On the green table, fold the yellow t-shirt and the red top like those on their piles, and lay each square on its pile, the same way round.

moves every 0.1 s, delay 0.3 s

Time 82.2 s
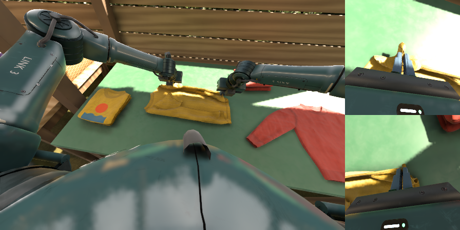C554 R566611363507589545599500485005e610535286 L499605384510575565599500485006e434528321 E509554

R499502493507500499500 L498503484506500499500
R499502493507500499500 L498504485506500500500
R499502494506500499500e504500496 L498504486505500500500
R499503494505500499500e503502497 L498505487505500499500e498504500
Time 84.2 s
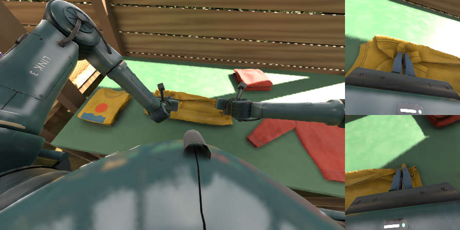C554 R565615352511566574599501485005e616544278 L495612361513550586599500485006e445525322 E509554

hold
hold
L499501498498501500500
R500499500498500500500 L499500497497501501500e491499500
R500498500 L499500495495500501500e488500500
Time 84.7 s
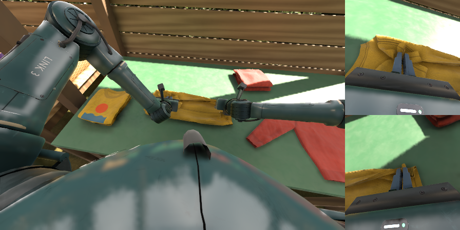C554 R565615352511566574599501485005e616544278 L495613360513550585599500485007e445525322 E509554

R500498500497501500500 L499500494494500501500e490499499
R501498499497501500500 L499498495494500501500e489497499
R500498500497500500500 L499498495494500501500e489498499
R500498500 L499498495495500501500e491499499
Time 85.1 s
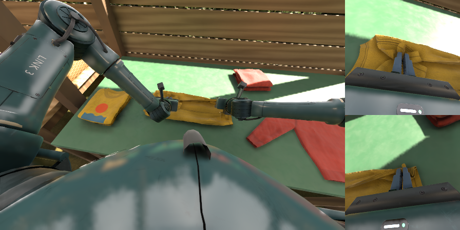C554 R565614352511569572599500485005e616542278 L495612359513556582599500484006e441524322 E509554

R500499499498500500507 L500499496496500501505e490501500
R501499499 L500499498e492504500
R501500498500500500508 L499501499499500500508e493506500
R502501497 L500501499e493507500
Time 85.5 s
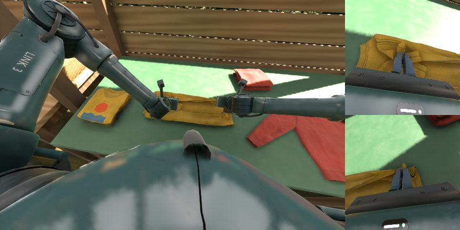C554 R565613352511571570599500485009e616541278 L495611356512562578599500484010e437524321 E509554

R501499498500500500506 L500499499500500500506e493506500
R500500498 L500500498
R501500498500500500505 L500501498500500500506
R502500497 L500500498
